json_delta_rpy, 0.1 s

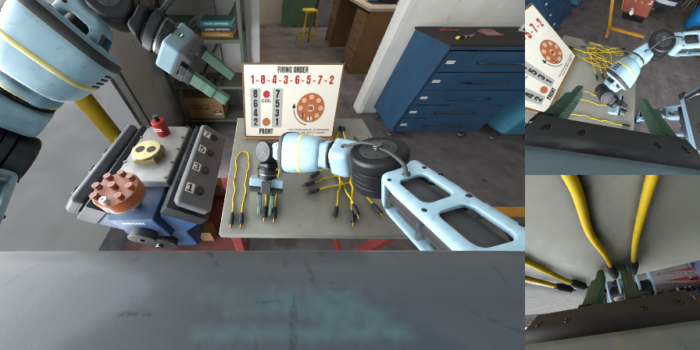R 393 -8 856, -64 7 -77, -11 -99 0, 27. L 511 81 1235, 1 -77 -64, -100 0 -1, 100. Base. Head 0 52. Camera 114 0 1416, 62 0 -79, 0 -100 0

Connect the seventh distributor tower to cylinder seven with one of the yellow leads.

{"right": {"position": {"x": -0.1, "y": -0.4, "z": 1.5}, "grip": 0.03}}
